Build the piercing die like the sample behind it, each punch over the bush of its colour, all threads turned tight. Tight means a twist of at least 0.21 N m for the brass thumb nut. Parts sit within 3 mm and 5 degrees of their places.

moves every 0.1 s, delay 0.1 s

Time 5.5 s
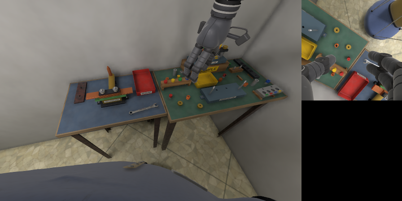C553 R547571337499600500429499430068t500454676i515544678m485544678e640462287

R548513507501486499500e521501470
R547513507501487499500e522507474
R548514507500487499500e525515479
R548515507500487499500e526519481
R548516507501488499500e525520482
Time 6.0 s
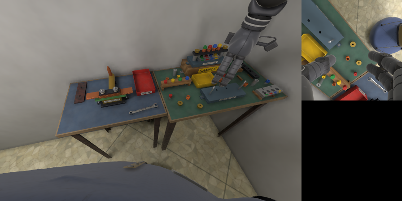C553 R575579341499600499450499413068t500454676i515544678m485544678e655467273

R547516507501489499500e523519482
R547516507501490499500
R547516507501490498500
R544516507501492498500
R538515506501494499500e513515488
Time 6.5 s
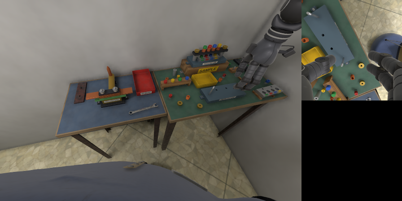C553 R601590345499600500470499405068t500454676i515544678m485544678e667478263

R527513505501495499500
R516509503
R507504501500499499500
R500500500
hold
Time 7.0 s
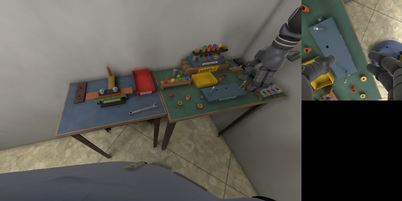C553 R613595347499600500476499403068t500454676i515544678m485544678e672484259

hold
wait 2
R498498499
R497497499
hold
hold
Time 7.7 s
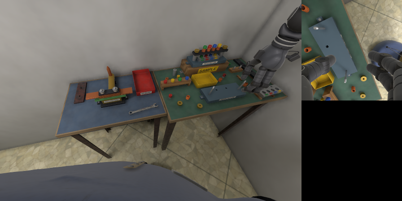C553 R612595347500600500476500403068t500454676i515544678m485544678e671483259

hold
R504497501
R511495503500498499500
R522499506501496499500
R532504509501495500500
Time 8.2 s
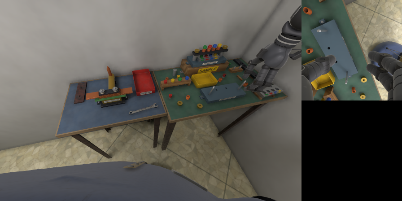C553 R616594348500600500478500402068t500454676i515544678m485544678e672484258

R540509511500493500500e508511494
R544511512500491499500e506509496
R544512513500489499500e506511498
R544514513501488499500e506512499
R545514513501488498500e505510500
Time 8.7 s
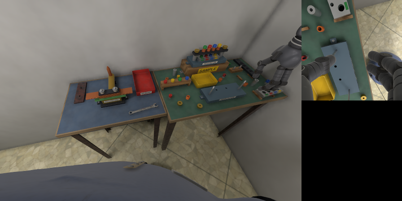C553 R639601355499600500495500400068t500454676i515544678m485544678e675489255

R544515512501488498500e504511503
R544516512501488499500e504511505
R544516513501488499500e507519506
R543517512501489498500e509525507
R542520511501490498500
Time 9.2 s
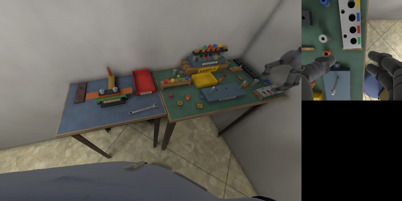C553 R664610362500600500518500402068t500454676i515544678m485544678e678495257

R537519511501492499500
R531518510501494499500e505523510
R519515506501496498500e506523507
R508513502
R501505501
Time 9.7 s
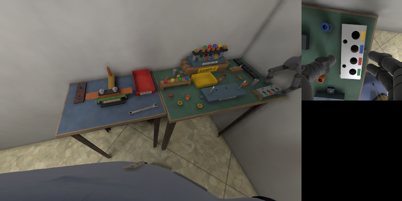C553 R681621367501600500529500404068t500454676i515544678m485544678e680506261

hold
hold
R499498499500500500500
hold
R499500499
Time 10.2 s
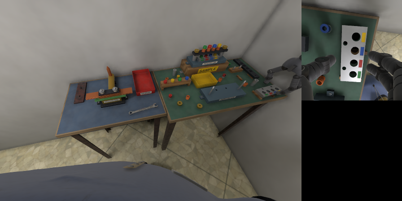C553 R681622367501600501529500404068t500454676i515544678m485544678e681507261

R499505498
R499510498
R499512498
R498511499
R498507500
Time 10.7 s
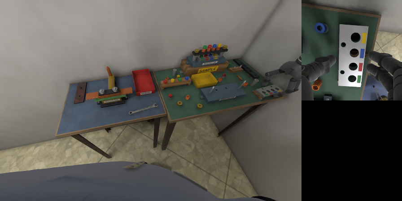C553 R681628367501600501529500404068t500454676i515544678m485544678e682509261

R499503500e502510503
hold
hold
hold
R498498499
Rt500504500i500496500m500496500
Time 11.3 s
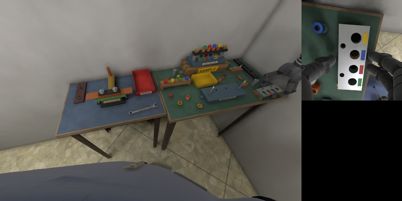C553 R681629367501600501529500404068t500454676i515544678m485544678e682512261

Rt500505500i500495500m500495500
Rm500495500
Rt500504500i500495500m500495500
Rt500504500i500495500m500495500
Rt500504500i500495500m500495500
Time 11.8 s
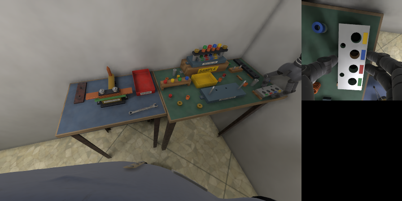C553 R681629367501600501529500404057t500459676i515539678m485539678e682512261

Ri500498500m500497500
Rt500512497i500491498m500491498
Rt500521494i500484496m500484496
Rt500523493i500482495m500482495
Rt500524494i500481496m500481496
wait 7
R499497499
R499491499
R497482500
R490469500
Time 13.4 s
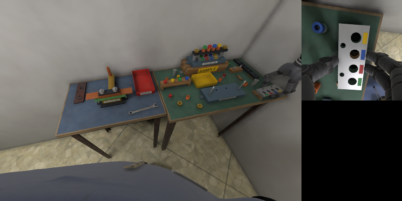C553 R681629366501600501529500404052t500462676i515537678m485537678e682512261

R481458499
R470456498500501500500
R463459499e493483503
R458464499e492483506
R456467499499501500500e492485507
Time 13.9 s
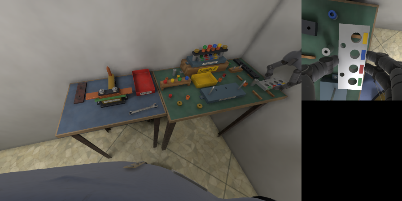C553 R670611366501600501528501404052t500462676i515537678m485537678e680504259

R454470498e492487507
R452473498500501501500e488479508
R451476498500501501500e485473509
R449480497500501501500e485478512
R448487497499501501500e488488515
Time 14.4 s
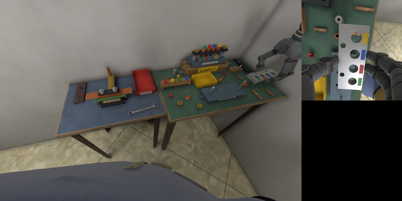C553 R644597366502600501527501404052t500462676i515537678m485537678e674492262

R448495498499501501500e490494518
R450506499500501501500e492500520
R454517498500501500500e494506521
R463529498500501500500e496513522
R472538498500501501500e499518521
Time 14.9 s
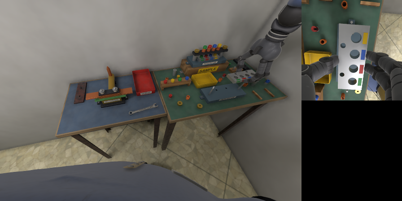C553 R618599364502600500525500403052t500462676i515537678m485537678e669488272

R483541498e502521517
R491538499e504523513
R496528499e507525508
R498516498
R499505499
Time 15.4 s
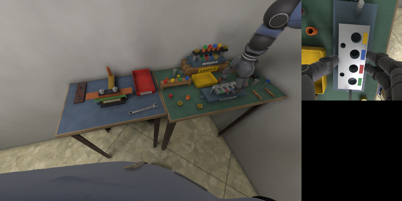C554 R609621364501600500524500403052t500462676i515537678m485537678e669499281

hold
hold
R499496499500501500500
hold
hold
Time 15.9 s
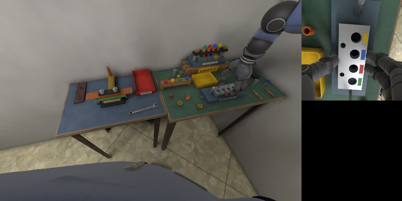C553 R609623364501600500523500403052t500462676i515537678m485537678e670501282

R499499501
R500501501
R500501501
R499500500
R498500499
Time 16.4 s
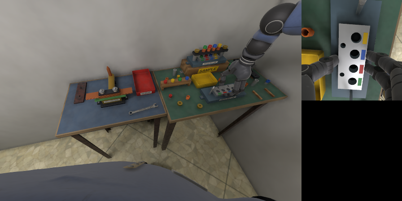C553 R610625365501600500523500403052t500462676i515537678m485537678e670502282

R499500499
R499499499
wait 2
R499496499
R499494499
hold
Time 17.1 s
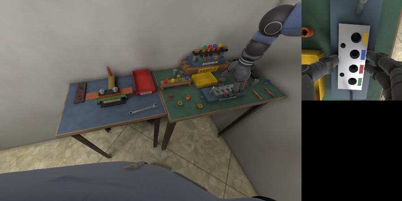C553 R610626365501600500523500403052t500462676i515537678m485537678e670502283

hold
R498496500
R498498500
R498499499
R499499499
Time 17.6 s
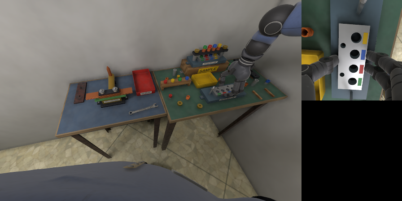C553 R609626365501600500523500403052t500462676i515537678m485537678e670502283

hold
hold
R499496499
R499494499
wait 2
R498496500
R498498500
R499499499
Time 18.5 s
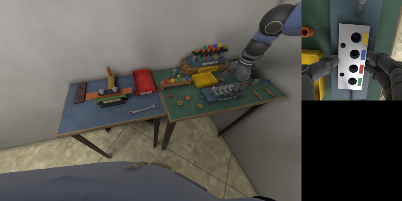C553 R609625365501600500523500403052t500462676i515537678m485537678e670502283

R499499499
hold
hold
R499496499
R499494499
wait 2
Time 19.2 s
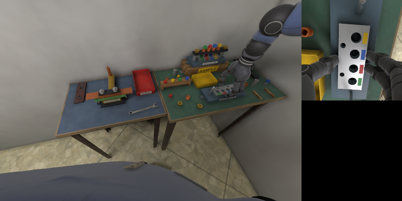C553 R609625364501600500523500403052t500462676i515537678m485537678e670503282

R498496500
R498498500
R499499499
R499499499
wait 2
R499496499
R499494499
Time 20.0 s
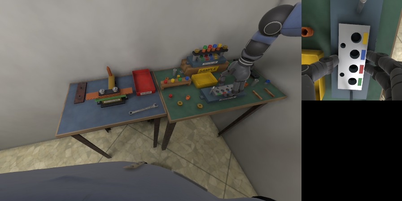C553 R609626365501600500523500403052t500462676i515537678m485537678e670503283

hold
hold
R498496499e499499501
R499498500e499500501
R499499500e500502501
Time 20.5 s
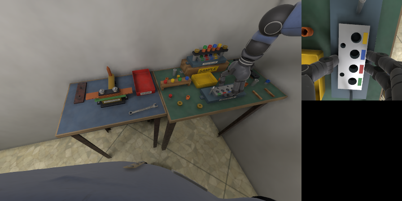C553 R609626364501600500523500403052t500462676i515537678m485537678e670502283

Re501503500
R499499499
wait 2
R499502499t500512497i500490498m500490498
Rt500499500i500499500m500499500
Rt500499500i500501500m500502500
Rt500498500i500503500m500503500
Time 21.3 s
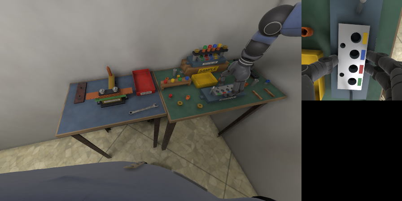C553 R609626365501600500523500403054t500460676i515537678m485537678e670503283

Rt500497500i500504500m500505500
Rt500495500i500506500m500507500
Rt500495500i500506500
Rt500495500i500506500m500506500
Ri500505501m500505501
Rt500499500i500505501m500505501
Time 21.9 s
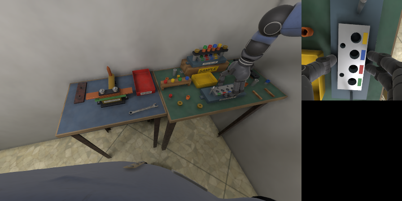C553 R609626365501600500523500403065t500455676i515542678m485542677e670503283

Rt500501500
Rm500504501
R499497498
R499491498
R499486499i500499500m500500501
R499484500i500497500m500497500
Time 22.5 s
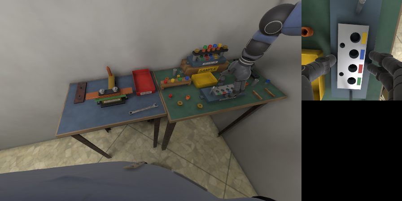C553 R609624364501600500523500403070t500455676i515547678m485546679e670502282

R499488499
R499494499
hold
hold
R500493501t500508500i500491499m500491499e499496499
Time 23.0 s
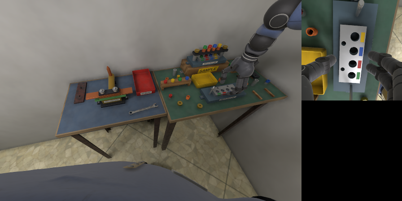C553 R609620365501600500523500403067t500455676i515544679m485544679e670500281

R502486504t500512500i500488499m500488499
R508482512t500512500i500488500m500488500
R515482522t500512500i500488500m500488500
R522484531t500512500i500489500m500488500
R526487536t500504499i500497499m500497499e491497513
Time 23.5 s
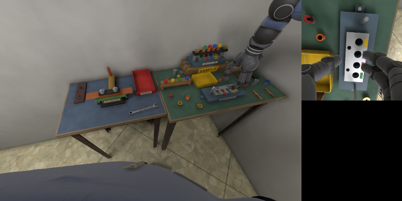C553 R614613370501600500523500403040t500468676i515531678m485531678e668497282

R528491538t500515495i500488497m500488497e489498516
R528493539t500502500i500498500m500498500e488500519
R528496539t500514496i500489497m500489497e488503521
R528498539t500496503i500501502m500502502e487505523
R528500538502500499500t500506499i500495499m500494499e486507525
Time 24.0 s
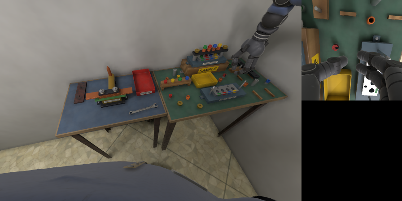C553 R629609392500600499523499403016t500481674i515520677m485519677e662495291

R528502538t500493503i500504502m500504502
R527505538
R526508538
R523512533
R519515526
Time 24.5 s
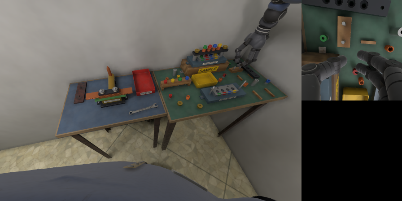C553 R645612413500600500523500403020t500478676i515521678m485520678e653500305

R511515515
R503513505
R500506500
hold
hold
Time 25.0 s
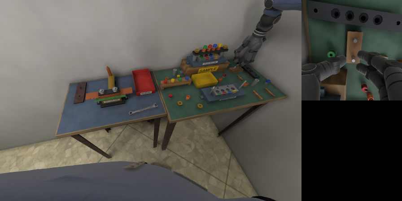C554 R651620421500600501523500403021t500477677i515521678m485521678e649506312

R498505499
R498511498
R499513498
R499510499
R499507499
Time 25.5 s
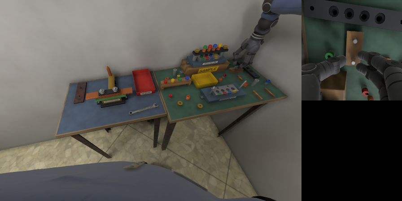C554 R651624420500600501523501403021t500477677i515521678m485521678e650508312

R499503499
R499500499
hold
hold
R499499499500499499500t500515498m500483493
hold
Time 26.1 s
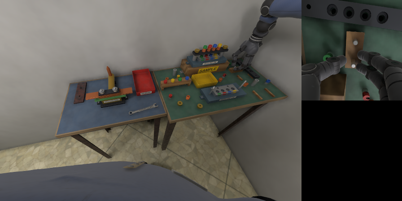C554 R651627421500600501523501403021t500478677i515521678m485521678e651510313

Rm500484493
Rt500508498m500484492
Rt500511496
Rt500515494
Rt500517493
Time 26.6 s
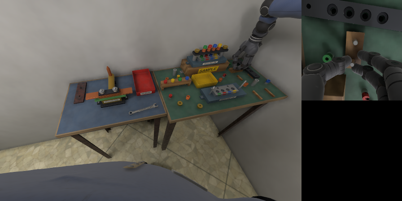C554 R651627420501600501524501403005t500489676i515521678m485511674e650510313

Rt500518492
Rt500518491
hold
hold
hold
R499491499e496497502
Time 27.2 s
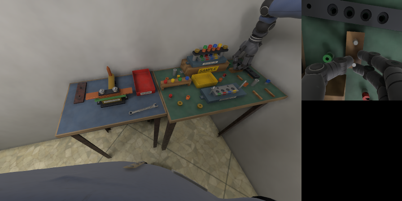C554 R651627421501600501524501403002t500492675i515521678m485513674e650510313

R498482499
R497469498
R496462494500501500500
R487468480500503500500
R476479465500505500500
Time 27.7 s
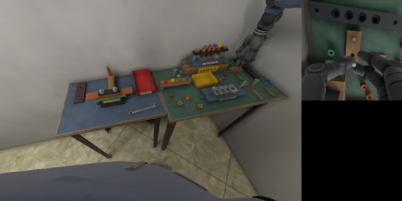C554 R650615419501600501523501403002t500493675i515521678m485513674e650503310

R471488457500507500500
R470494456499508501500e520495472
R469498456499508501500e518497475
R468500456499508501500e517501476
R469501455499508501500e516504478
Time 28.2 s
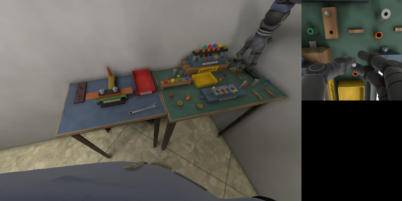C553 R636609398502600502510502401002t500493675i515521678m485513674e661497293

R470502455499508501500e515505479
R471503459499507501500e513505483
R474506465499505501500e510506487
R482508476499503501500
R490509487
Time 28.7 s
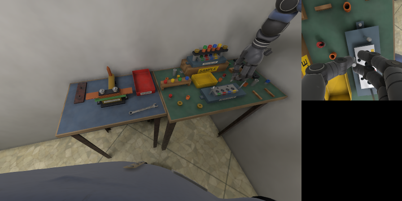C553 R621611376502600502497502400002t500493675i515521678m485513674e669498281

R495505495
R498501498
hold
hold
R499499500497501502500
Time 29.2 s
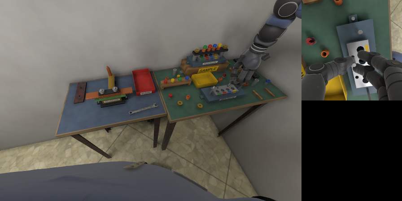C553 R619614372501600501496501400002t500493675i515521678m485513674e670499280

R499499501496501504500
R499500502496500504500
R499501501497500503500
R498502500
R498502499500501500500
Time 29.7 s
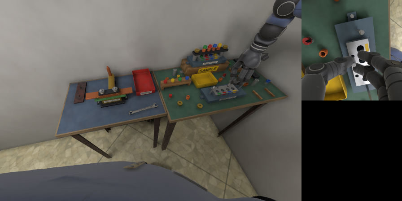C553 R618615373495600495495495400002t500493675i515521678m485513674e669500282

R499502498500507500500
R500503498500514500500
R500502498500518500500
R500501498501519500500
R500502497501518500500e505506495
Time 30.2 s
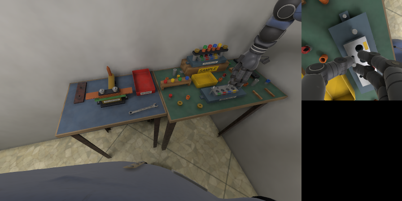C553 R619617372494600496474495404002t500493675i515521678m485513674e671503281

R499503497500516500500
R499503499500510499500
hold
hold
R499503499500500500500
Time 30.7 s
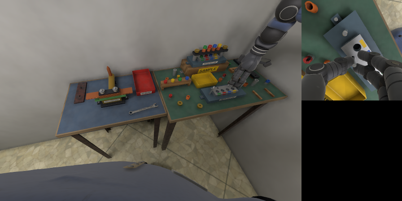C553 R619617372494600498455495411002t500493675i515521678m485514674e673505280

R499502499
R499499499
R498495499
R498492499
R498490499
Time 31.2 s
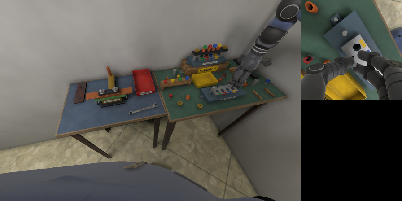C553 R619616372493600498455495411002t500493675i515521678m485514674e673505279

R499493499
hold
hold
hold
R499498499500502500500
R499498499500504500500
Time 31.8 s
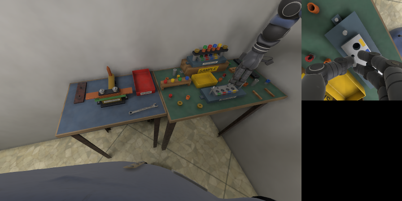C553 R619614372493600498455495411002t500493675i515521678m485514674e673504279

R499498498500507500500
R499498498500510500500
R499499498500513500500
R499499498500515500500
R498498499500514500500e502502498
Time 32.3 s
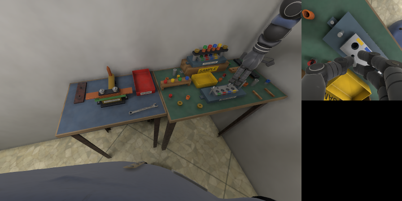C553 R619614371493600499442495419002t500493675i515521678m485514674e674505277

R498498499500512500500
R498499499500508499500
R499499498500505499500
hold
hold
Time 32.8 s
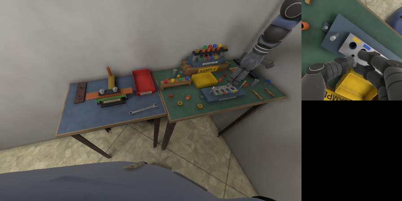C553 R619615371493600500427495432002t500493675i515521678m485514674e674506277

hold
R498499501498500498500e495495507
R497499501496500497500e487487515
R497499502496500496500e486486516
R498500501498500497500e490490511
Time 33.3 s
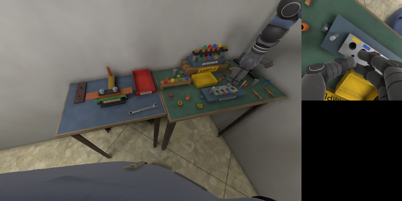C553 R618615371495600497426495432002t500493675i515521678m485514674e671503280

R499502499499500498500e495496506
R500503499500501499500e499502503
R499503499500508500500e502506501
R499502498500515500500
R499502498500518500500
